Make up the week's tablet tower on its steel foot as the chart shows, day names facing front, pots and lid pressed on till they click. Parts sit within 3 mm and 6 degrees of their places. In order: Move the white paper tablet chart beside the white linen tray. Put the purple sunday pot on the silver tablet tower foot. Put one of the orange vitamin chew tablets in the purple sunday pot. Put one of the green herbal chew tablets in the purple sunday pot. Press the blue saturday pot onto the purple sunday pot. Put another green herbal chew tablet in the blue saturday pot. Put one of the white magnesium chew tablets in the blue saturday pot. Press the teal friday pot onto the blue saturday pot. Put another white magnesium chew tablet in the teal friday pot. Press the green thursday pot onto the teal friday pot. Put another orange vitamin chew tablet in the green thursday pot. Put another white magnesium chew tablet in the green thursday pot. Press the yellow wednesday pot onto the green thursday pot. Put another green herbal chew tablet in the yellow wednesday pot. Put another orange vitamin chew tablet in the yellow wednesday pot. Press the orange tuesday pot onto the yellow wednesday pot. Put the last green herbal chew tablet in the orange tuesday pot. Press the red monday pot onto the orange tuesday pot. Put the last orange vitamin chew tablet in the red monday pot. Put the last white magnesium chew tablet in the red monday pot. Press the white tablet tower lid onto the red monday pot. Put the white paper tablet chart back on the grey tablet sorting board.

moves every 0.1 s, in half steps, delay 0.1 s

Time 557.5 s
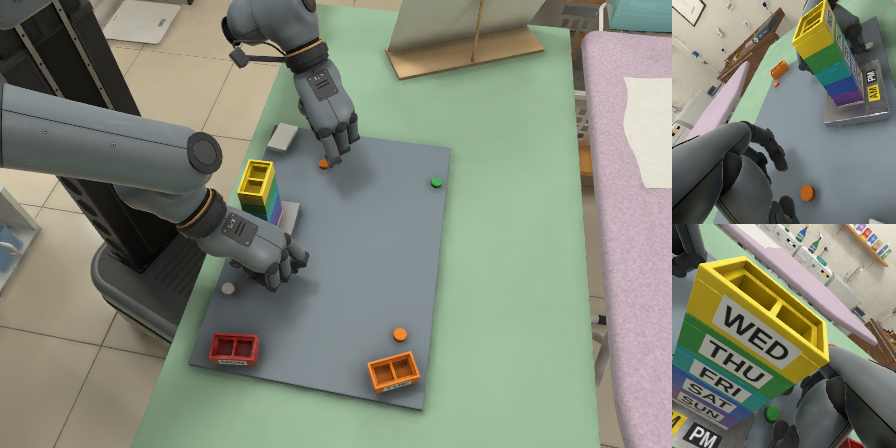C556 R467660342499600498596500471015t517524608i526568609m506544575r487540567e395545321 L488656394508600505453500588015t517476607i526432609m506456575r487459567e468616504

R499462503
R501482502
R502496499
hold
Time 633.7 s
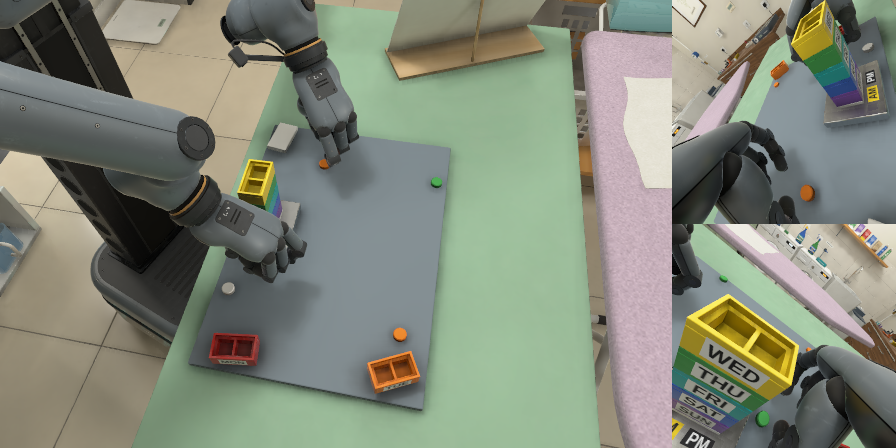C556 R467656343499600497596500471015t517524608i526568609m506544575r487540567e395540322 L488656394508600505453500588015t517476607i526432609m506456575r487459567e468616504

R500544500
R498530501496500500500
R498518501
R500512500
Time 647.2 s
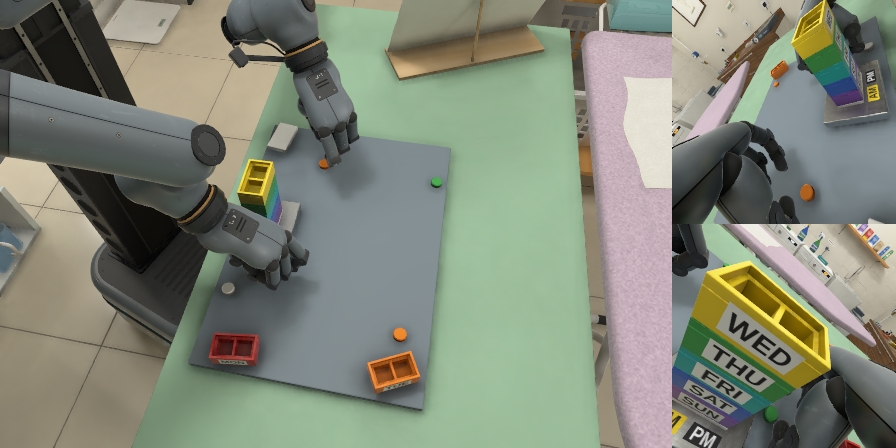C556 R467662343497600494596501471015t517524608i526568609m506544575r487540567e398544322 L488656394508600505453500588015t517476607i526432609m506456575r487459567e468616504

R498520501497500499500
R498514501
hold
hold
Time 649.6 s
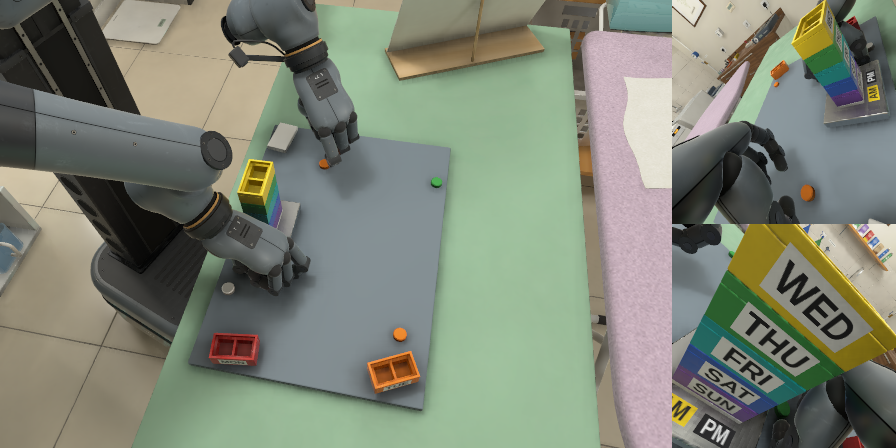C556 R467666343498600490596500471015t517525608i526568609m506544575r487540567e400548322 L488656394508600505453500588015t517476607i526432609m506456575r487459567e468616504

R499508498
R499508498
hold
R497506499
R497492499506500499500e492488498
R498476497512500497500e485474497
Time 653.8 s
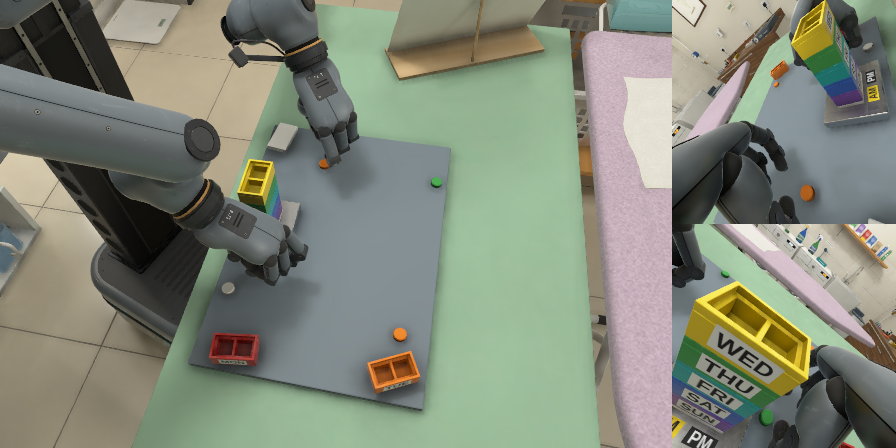C556 R467659343498600495596500471015t517524608i526568609m506544575r487540567e397542322 L488656394508600505453500588015t517476607i526432609m506456575r487459567e468616504

R498530501494500501500
R498518501
R498512501
R498510501
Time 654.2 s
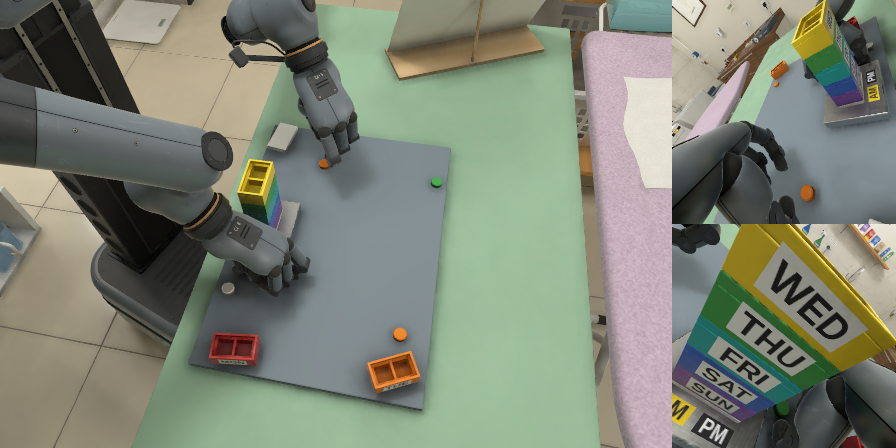C556 R467666343497600491596500471015t517524608i526568609m506544575r487540567e400548322 L488656394508600505453500588015t517476607i526432609m506456575r487459567e468616504

hold
hold
R500492500506500499500
R499474498512500497500
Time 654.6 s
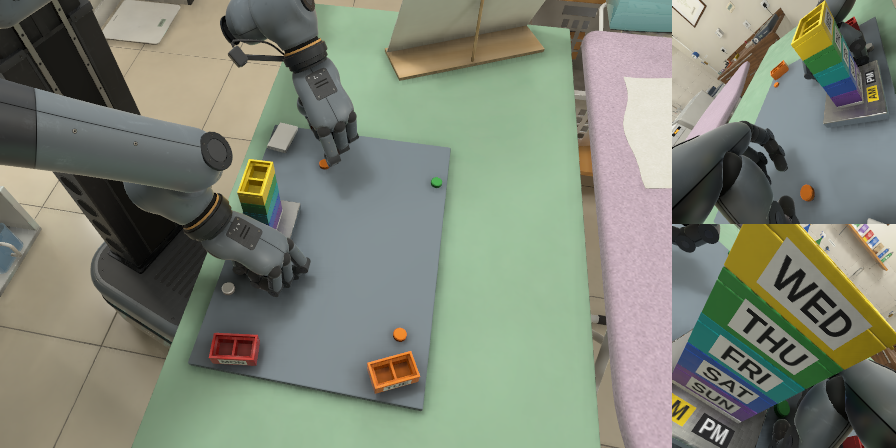C556 R467666343498600491596500471014t517525607i526568608m506544575r487540567e400548322 L488656394508600505453500588015t517476607i526432609m506456575r487459567e468616504

R499452498512500497500
R497438499510500497500
R499446498
R500464500e492466507
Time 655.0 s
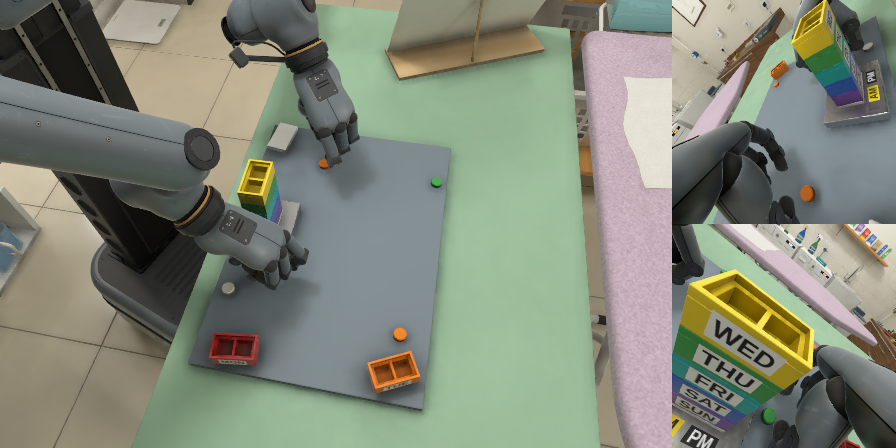C556 R467658343500600499596500471015t517524608i526568609m506544575r487540567e394541321 L488656394508600505453500588015t517476607i526432609m506456575r487459567e468616504

R501482502503500501500
hold
hold
hold
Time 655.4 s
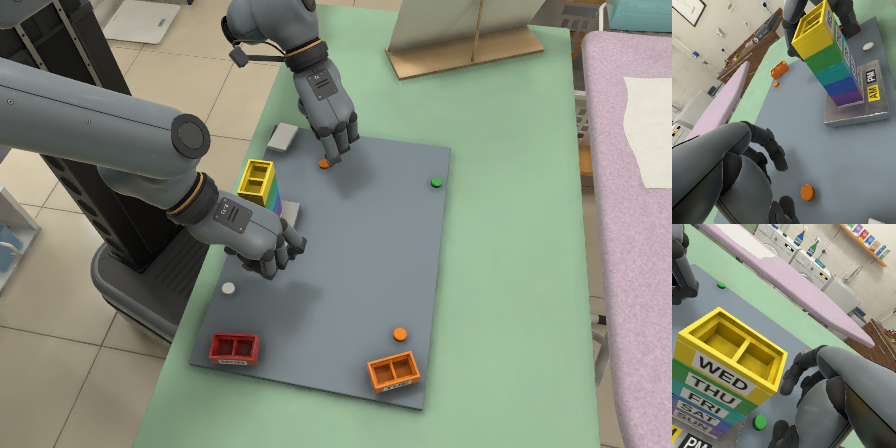C556 R467653343500600501596500471015t517524608i526568609m506544575r487540567e393537322 L489656394508600505453500588015t517476607i526432609m506456575r487459567e468616504

R500516500494500501500
R500534500489500502500
R500548500490500503500
R500554500490500503500
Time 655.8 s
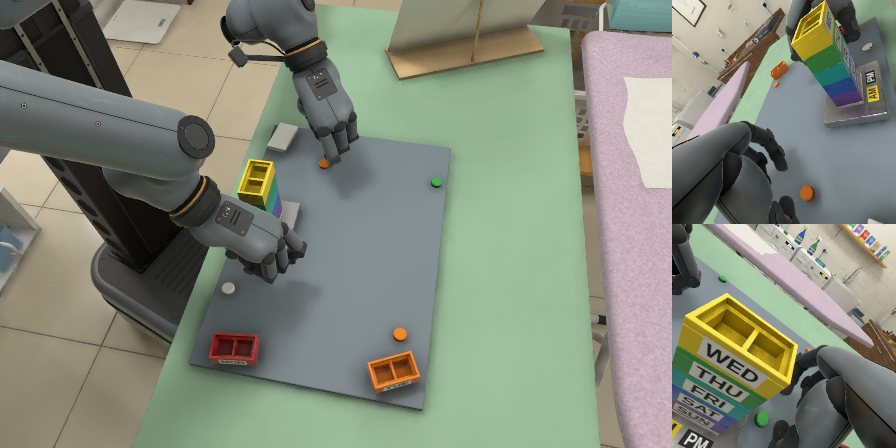C556 R467656343499600497596500471015t517524608i526568609m506544575r487540567e395540322 L488656394508600505453500588015t517476607i526432609m506456575r487459567e468616504

R500544500492500502500
R500530500494500501500
R500518500
R499514503
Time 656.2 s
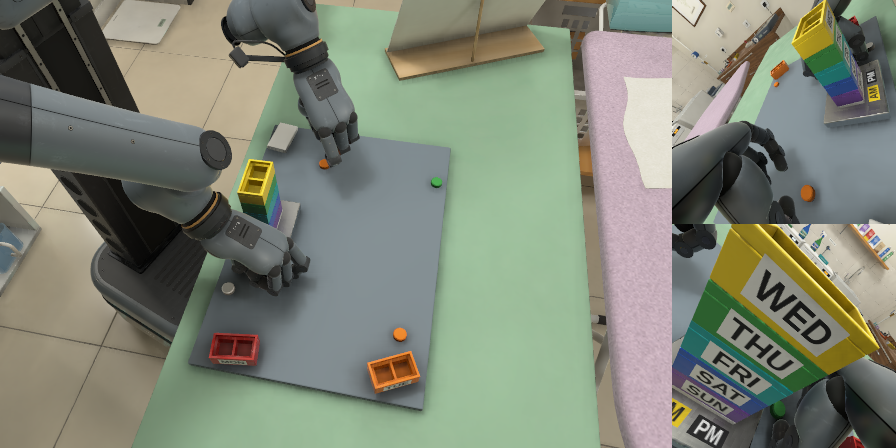C556 R467666342497600491596500471015t517524608i526568609m506544575r487540567e400547322 L488656394508600505453500588015t517476607i526432609m506456575r487459567e468616504

hold
R498508501
hold
hold
R497492499506500499500
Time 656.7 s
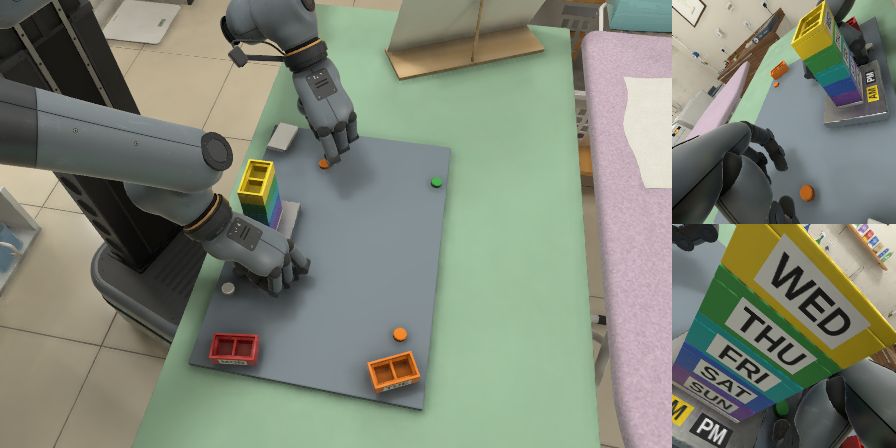C556 R467666342497600491596500471014t517525607i526568608m506544575r487540567e400548322 L488656394508600505453500588015t517476607i526432609m506456575r487459567e468616504

R499476498512500497500
R501452497512500497500
R499438498510500497500
R498444501e464468494
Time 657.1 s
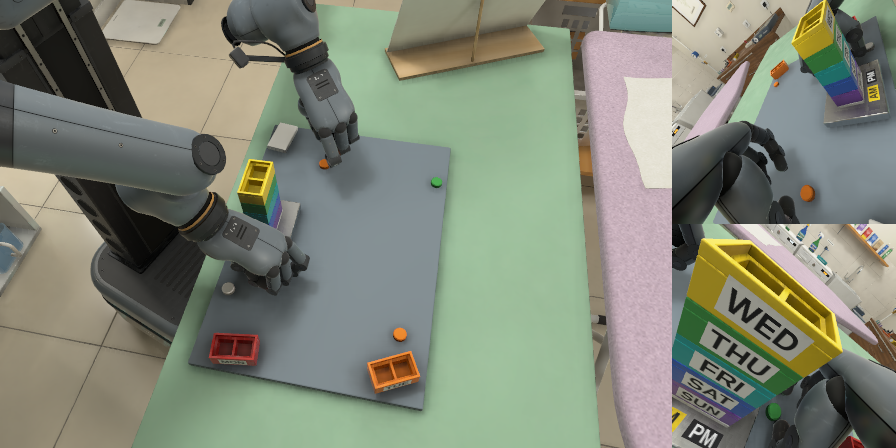C556 R467661342499600497596500471015t517524608i526568609m506544575r487540567e396544321 L489656394508600505453500588015t517476607i526432609m506456575r487459567e468616504

R499462503e474482495
R502482499
hold
R500502500503500501500
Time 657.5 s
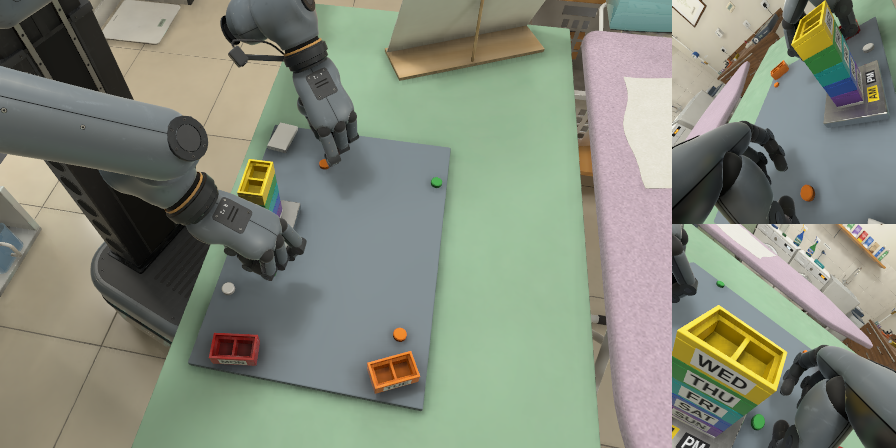C556 R467653342500600499596500471015t517524608i526568609m506544575r487540567e391539321 L488656394508600505453500588015t517476607i526432609m506456575r487459567e468616504

R498500501
hold
R500502500
R501516502496500500500
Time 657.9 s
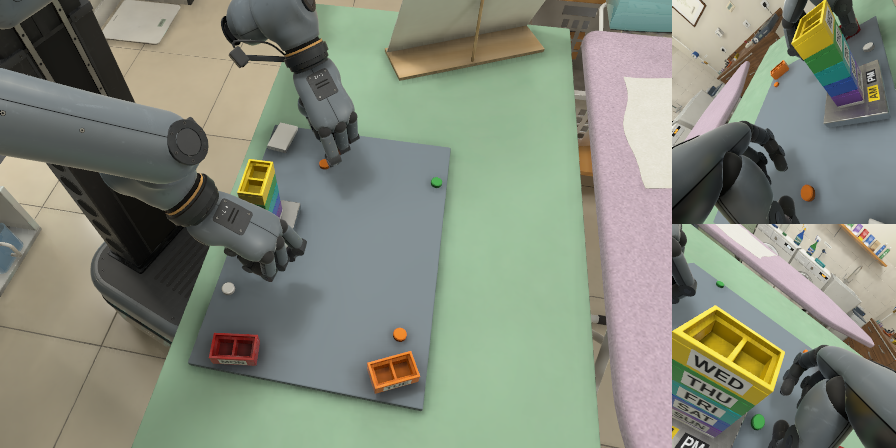C556 R467653342500600500596501471015t517524608i526568609m506544575r487540567e391539321 L488656394508600505453500588015t517476607i526432609m506456575r487459567e468616504

R499534503489500502500
R499548503488500503500
R500552504490500503500
R499544503492500502500
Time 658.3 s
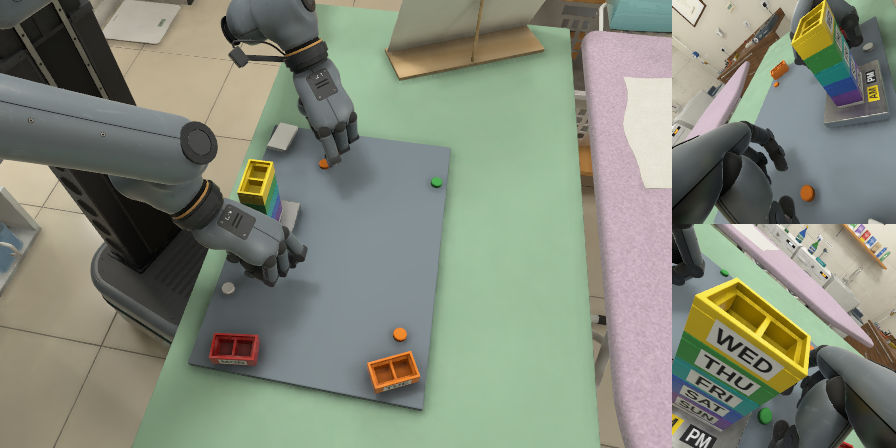C556 R467659343498600495596500471015t517524608i526568609m506544575r487540567e395544321 L488656394508600505453500588015t517476607i526432609m506456575r487459567e468616504

R498530501
R500518500497500499500
R500512500
R498510501
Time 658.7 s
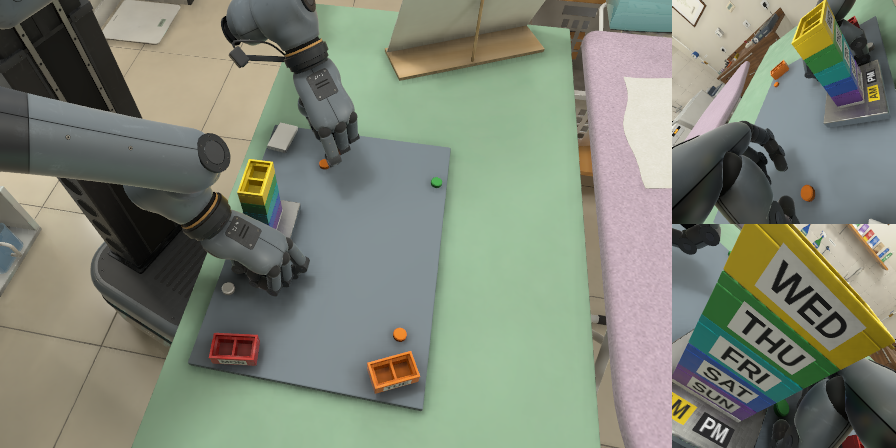C556 R467666343497600491596500471015t517524608i526568609m506544575r487540567e398549321 L488656394508600505453500588015t517476607i526432609m506456575r487459567e468616504

hold
hold
R499492498507500500500
R499474498512500500500
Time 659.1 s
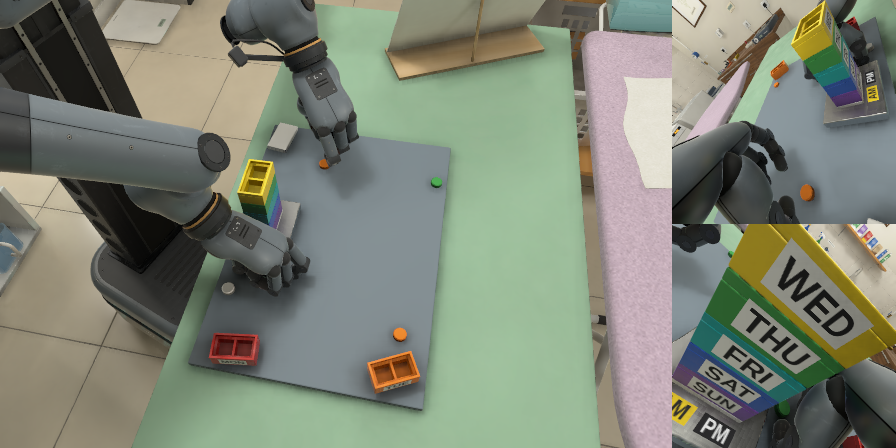C556 R467666343498600490596499471014t517525607i526568608m506544575r487540567e398550321 L488656394508600505453500588015t517476607i526432609m506456575r487459567e468616504

R499450498512500497500
R499438498511500496500
R500446500
R500464500e491468505
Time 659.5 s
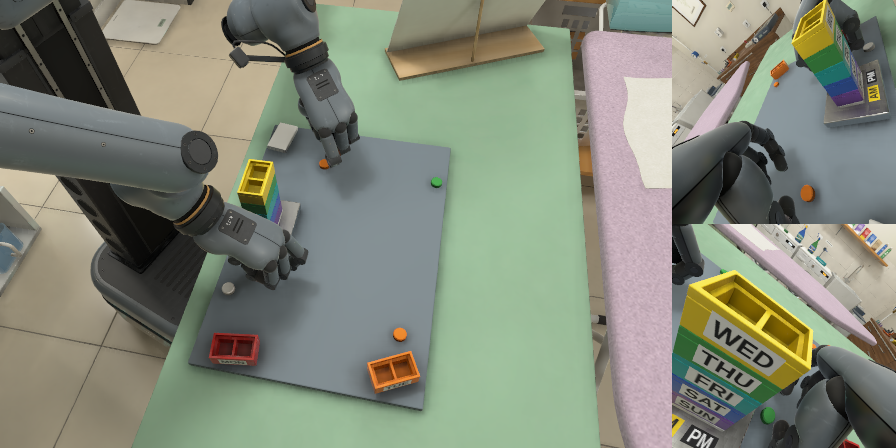C556 R467658343500600499596500471015t517524608i526568609m506544575r487540567e392543320 L488656394508600505453500588015t517476607i526432609m506456575r487459567e468616504

R500482500
hold
hold
hold
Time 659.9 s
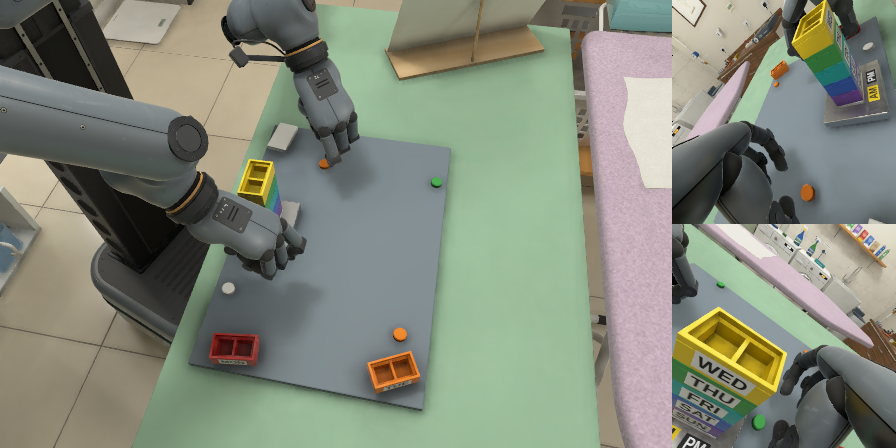C556 R467653343500600500596500471015t517524608i526568609m506544575r487540567e391539321 L489656394508600505453500588015t517476607i526432609m506456575r487459567e468616504

R500516500497500502500
R501534502492500502500
R501550502490500503500
R501554502490500503500
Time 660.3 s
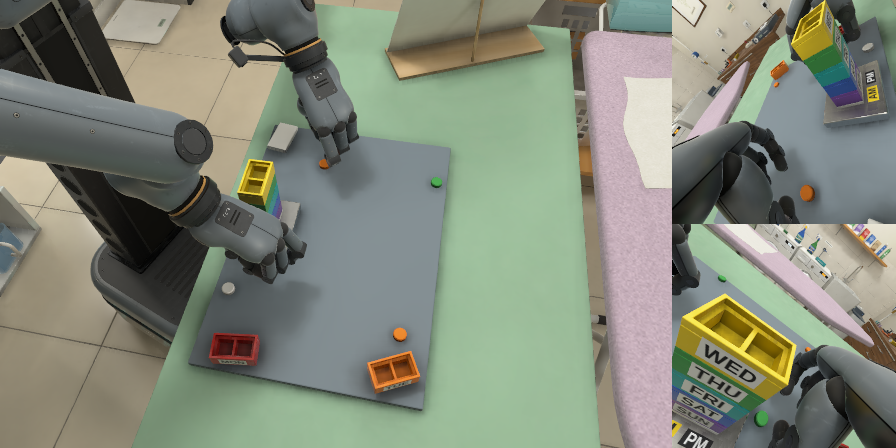C556 R467656343499600497596501471015t517524608i526568609m506544575r487540567e393541321 L488656394508600505453500588015t517476607i526432609m506456575r487459567e468616504

R501544502492500502500
R499530503
R498518501497500499500
R498514501
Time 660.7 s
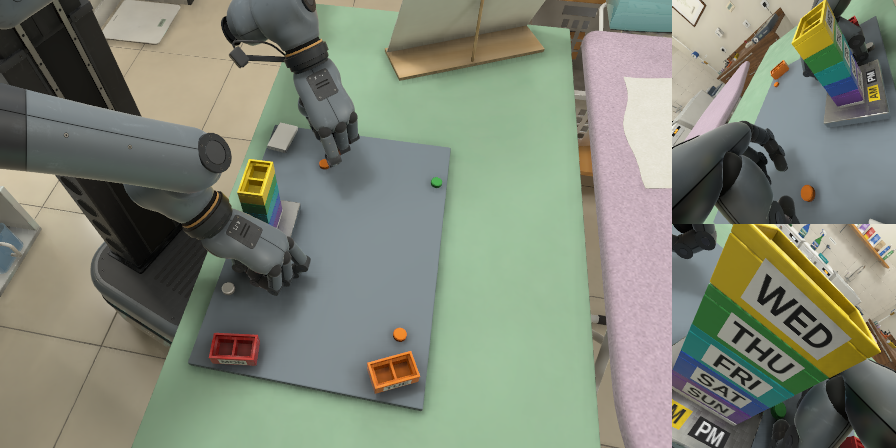C556 R467666343497600492596501471015t517524608i526568609m506544575r487540567e398548321 L488656394508600505453500588015t517476607i526432609m506456575r487459567e468616504

hold
hold
hold
R497494499506500499500
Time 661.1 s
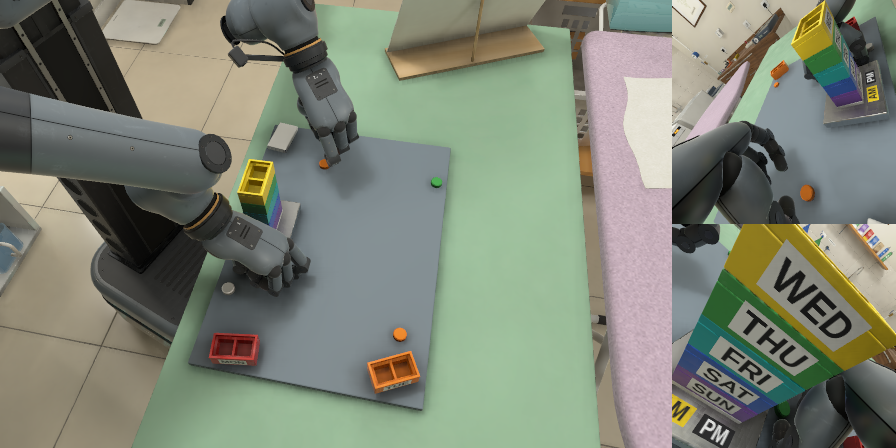C556 R467666343497600491596500471014t517525607i526568608m506544575r487540567e399549321 L488656394508600505453500588015t517476607i526432609m506456575r487459567e468616504

R498476497511500498500
R501452497512500497500
R500436500510498497500
R498444501e481454504
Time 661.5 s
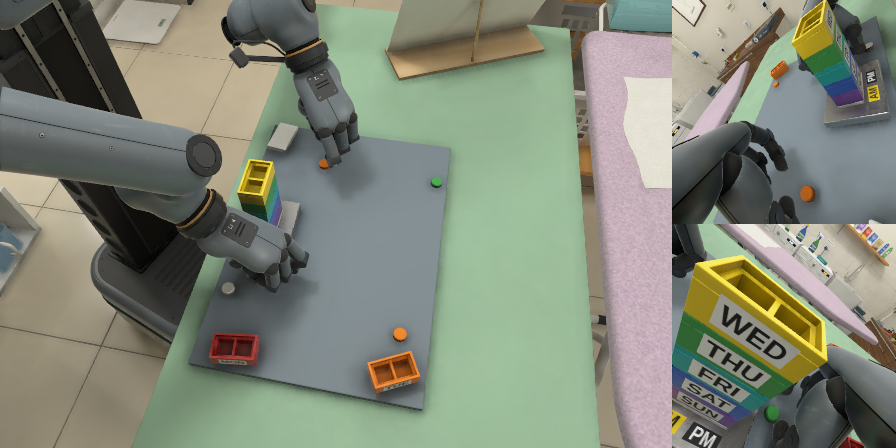C556 R467660343499600498596501471015t517524608i526568609m506544575r487540567e395545320 L488656394508600505453500588015t517476607i526432609m506456575r487459567e468616504

R498464501503500501500
R502482499
hold
hold
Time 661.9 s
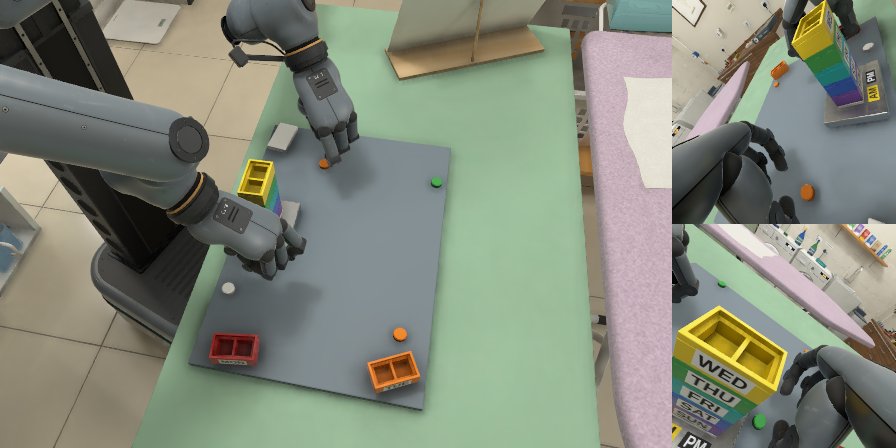C556 R467653343499600500596501471015t517524608i526568609m506544575r487540567e392538321 L488656394508600505453500588015t517476607i526432609m506456575r487459567e468616504

hold
R499516503496500500500
R499534503491500501500
R501550502489500502500
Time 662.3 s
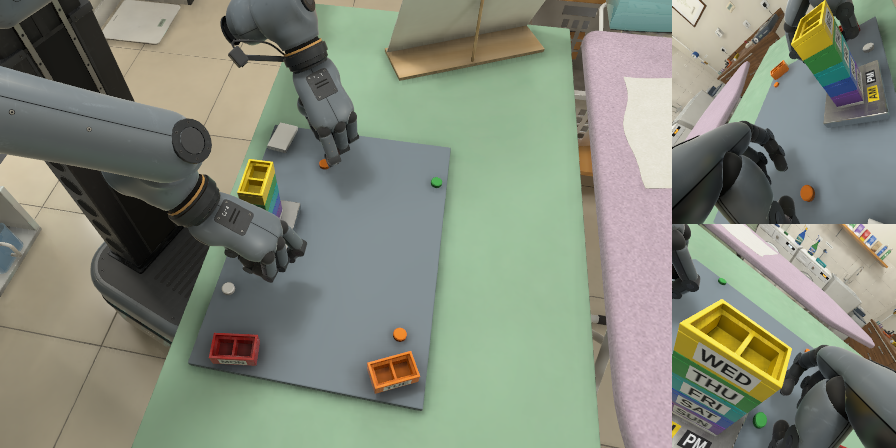C556 R467655343499600498596501471015t517524608i526568609m506544575r487540567e392539321 L488656394508600505453500588015t517476607i526432609m506456575r487459567e468616504

R501554502489500502500
R501544502
R498530501496500500500
R500518500
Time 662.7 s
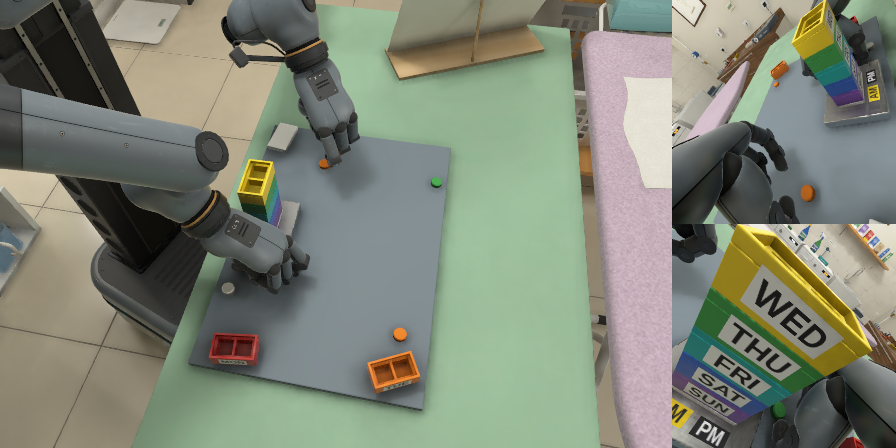C556 R467665343498600492596500471015t517524608i526568609m506544575r487540567e397547321 L489656394508600505453500588015t517476607i526432609m506456575r487459567e468616504

R501514502
R498510501
hold
hold
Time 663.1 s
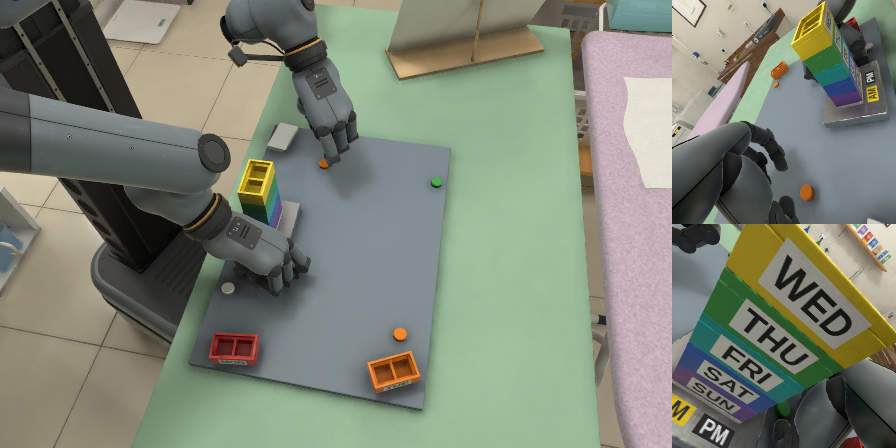C556 R467666343498600491596499471014t517525607i526568608m506544575r487540567e398550321 L488656394508600505453500588015t517476607i526432609m506456575r487459567e468616504

R497494499504500500500
R497476499511500498500
R499452498512500497500
R499436498511500498500
